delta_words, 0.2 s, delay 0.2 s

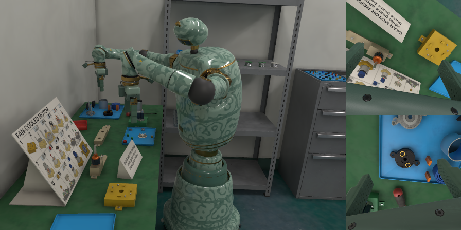R -414 490 1831, 0 100 0, -35 0 94, 96. L -143 402 1121, 0 100 0, 32 0 -95, 110. Base. Camera 672, 2 33 94, 100 -5 0

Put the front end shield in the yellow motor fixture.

R right 1 up 1 near 1 tipaway 0 L right 1 near 1 B502497506
